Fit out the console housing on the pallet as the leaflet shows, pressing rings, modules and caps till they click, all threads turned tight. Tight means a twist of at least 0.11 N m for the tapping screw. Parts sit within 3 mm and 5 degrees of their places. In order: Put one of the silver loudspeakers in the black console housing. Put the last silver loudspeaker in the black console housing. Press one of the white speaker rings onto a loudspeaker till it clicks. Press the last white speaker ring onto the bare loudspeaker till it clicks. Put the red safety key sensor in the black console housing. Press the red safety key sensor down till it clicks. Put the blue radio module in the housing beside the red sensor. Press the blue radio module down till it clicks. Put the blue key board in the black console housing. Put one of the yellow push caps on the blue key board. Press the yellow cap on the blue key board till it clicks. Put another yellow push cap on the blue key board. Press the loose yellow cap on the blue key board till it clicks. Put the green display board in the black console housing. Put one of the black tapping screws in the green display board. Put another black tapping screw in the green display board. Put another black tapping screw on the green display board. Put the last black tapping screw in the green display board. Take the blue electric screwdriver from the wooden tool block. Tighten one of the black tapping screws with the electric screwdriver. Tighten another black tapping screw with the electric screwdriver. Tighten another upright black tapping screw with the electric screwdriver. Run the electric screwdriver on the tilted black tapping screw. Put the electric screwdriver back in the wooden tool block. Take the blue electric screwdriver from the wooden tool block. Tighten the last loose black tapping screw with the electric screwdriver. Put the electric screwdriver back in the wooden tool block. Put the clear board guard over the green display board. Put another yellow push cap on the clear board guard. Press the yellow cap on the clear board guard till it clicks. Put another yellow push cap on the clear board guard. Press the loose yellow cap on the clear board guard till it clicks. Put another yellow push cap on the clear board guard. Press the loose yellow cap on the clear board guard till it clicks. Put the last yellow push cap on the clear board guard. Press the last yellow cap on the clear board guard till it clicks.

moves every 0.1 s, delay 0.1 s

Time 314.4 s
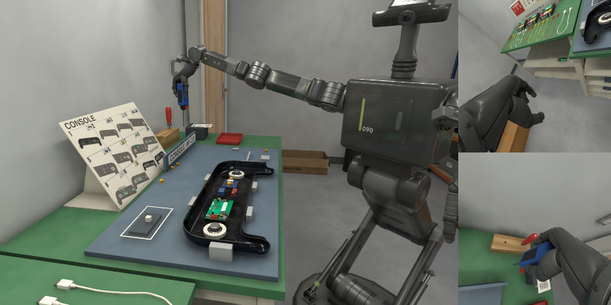C520 R444543588500600500419500559036t513521624i521571625m504572625r488573622l472568609e534517549 L595568341501600500583499556025t515480625i515426626m506456574r490460566l479461559e692505343

B542532464
Rt504540484 B536528469
B531524473
B525520478
B518514483
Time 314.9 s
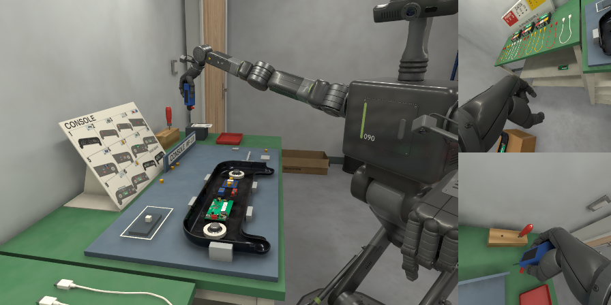C520 R452543586500600500427500569036t514521624i521571625m504572625r488573621l472568609e537517536 L569568322501600500589499545025t515480625i515426626m506456574r490460566l479461559e666505311

B511509490
hold
hold
hold
hold
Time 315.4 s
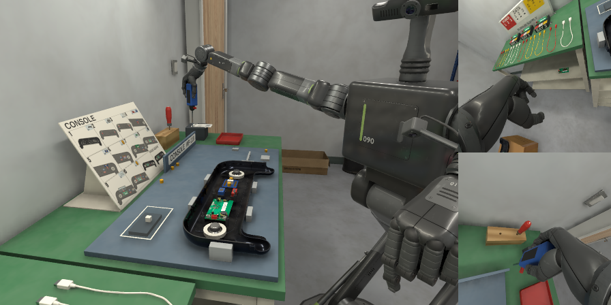C520 R454543587500600500430500571036t514521624i521571625m504572625r488573621l472568609e537517533 L562568318501600500591499542025t515480625i515426626m506456574r490460566l479461559e659505304

hold
hold
hold
hold
hold
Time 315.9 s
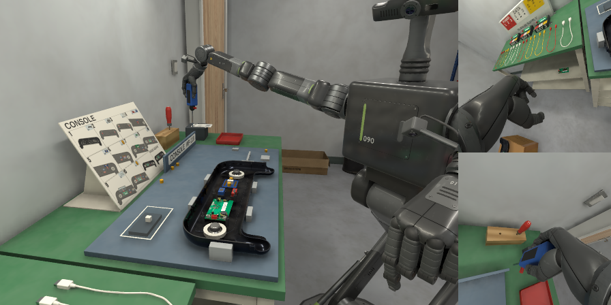C520 R454543587500600500430500571036t514521624i521571625m504572625r488573621l472568609e537517533 L562568318501600500591499542025t515480625i515426626m506456574r490460566l479461559e659505304

Rt504540485r500494499
hold
R501497498
R503498491500498500500
R505498482500496500500
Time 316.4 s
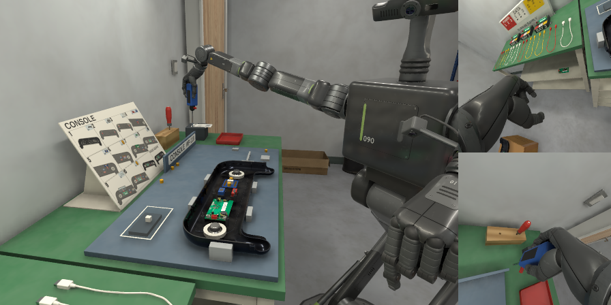C520 R454543587500600500430500571036t515521624i521571625m504572625r487573622l472568609e537517533 L562568318501600500591499542025t515480625i515426626m506456574r490460566l479461559e659505304

R510500471500494500500
R512500461500492500500
R514501452500490500500
R515501446500489500500
R516501443499489500500
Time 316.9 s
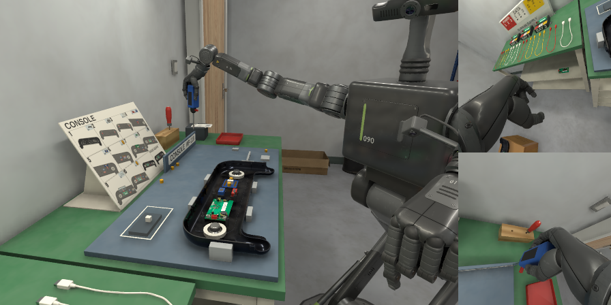C520 R458544572500600500422500563036t515521624i521572625m504572625r487573622l472568609e549527546 L563568318501600500591499542025t515480625i515426626m506456574r490460566l479461559e659505304

R516501443499489500500
R516502442499489499500
R515502442500489499500
R514501443500488499500
R515501444500488500500
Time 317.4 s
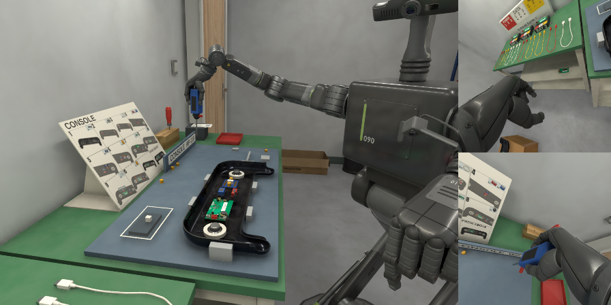C520 R466546544500600500412500547036t515521624i521572625m504572625r487573622l472568609e556531551 L563568318501600500591499542025t515480625i515426626m506456574r490460566l479461559e659505304

R515501444499489500500
R515501444499489500500
R514501443499489499500
R515501443500488499500
R515501444500489500500
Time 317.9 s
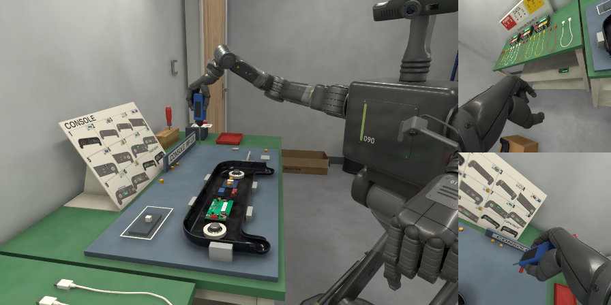C520 R473547516500600500404500529036t515521624i521572625m504572625r487573622l472568609e555531551 L563568318501600500591499542025t515480625i515426626m506456574r490460566l479461559e659505304

R515501443500488500500e487494490
R515502444500489500500e485493488
R514501444500489500500e484491486
R515502444500489499500
R515501444500488499500
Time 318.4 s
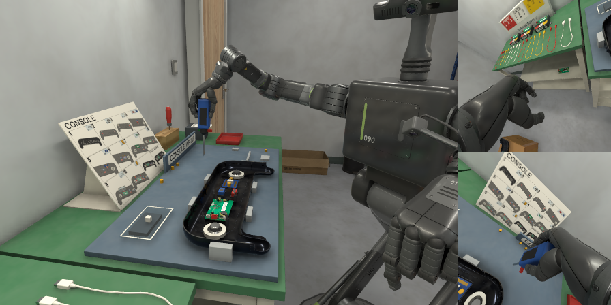C520 R480549488500600500401500510036t515521624i521572625m504572625r487573622l472568609e548528546 L563568318501600500591499542025t515480625i515426626m506456574r490460566l479461559e659505304

R515501445500488500500
R515502445499489500500
R515502445499489500500
R515502445500489500500e477490472
R515501444500489500500
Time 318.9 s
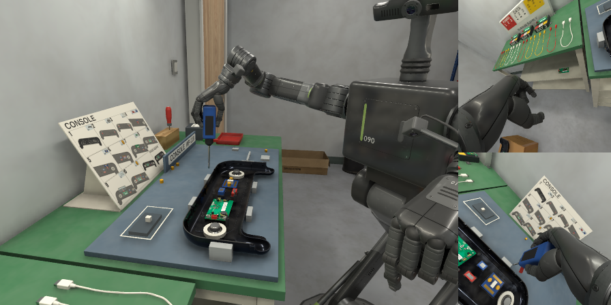C520 R487551461500600500400500490036t515521624i521572625m504572625r487573622l472568609e537525535 L563568318501600500591499542025t515480625i515426626m506456574r490460566l479461559e659505304

R515501444500489500500t503540484r501493498
R515503445500489500500
R514505448500489500500
R512509457500491500500
R508514473499494500500
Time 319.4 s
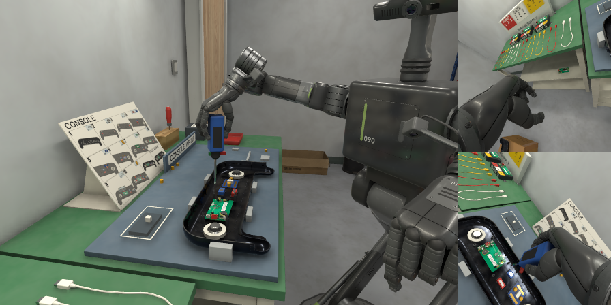C520 R494553433500600501404500471036t515521624i521571625m504572625r488572621l472568609e525521517 L563568318501600500591499542025t515480625i515426626m506456574r490460566l479461559e659505304

R504514488
R501508498
R501501501
hold
hold
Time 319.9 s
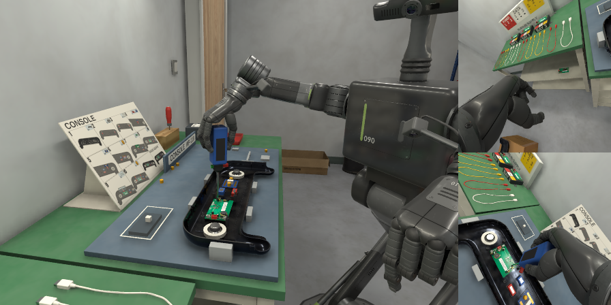C520 R496559425500600500406500466036t515521624i521572625m504572625r488572621l472568609e523523512 L562568318501600500591499542025t515480625i515426626m506456574r490460566l479461559e659505304

hold
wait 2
R500498503
hold
R500498503
hold
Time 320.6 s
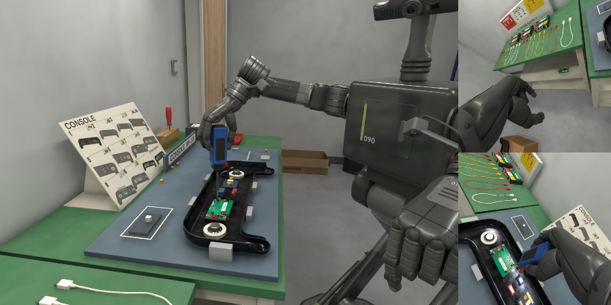C520 R496559426500600500406500466036t515521624i521572625m504572625r488572621l472568609e523523513 L563568318501600500591499542025t515480625i515426626m506456574r490460566l479461559e659505304

hold
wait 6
R500501499501500500500
R499503497502500499500
R499503498
R500502499501499499500
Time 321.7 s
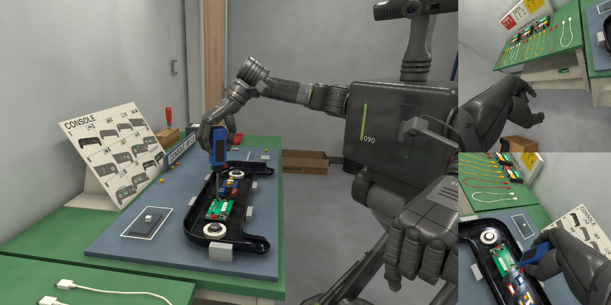C520 R496560425501600502406502466036t515521624i521571625m504572625r488572621l472568609e522523511 L563568318501600500591499542025t515480625i515426626m506456574r490460566l479461559e659505304

R500501501
R501502501
hold
hold
hold
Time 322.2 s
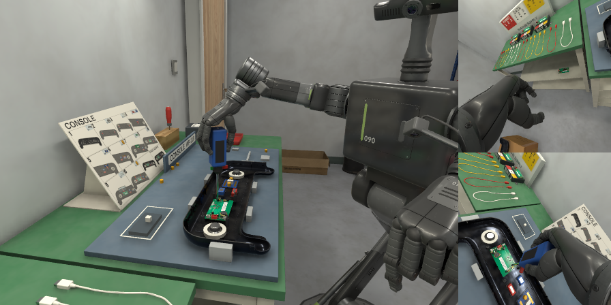C520 R496560425502600502406502466036t515521624i521571625m504572625r488572621l472568609e522523511 L563568318501600500591499542025t515480625i515426626m506456574r490460566l479461559e659505304

hold
hold
hold
hold
R500499502500501499500
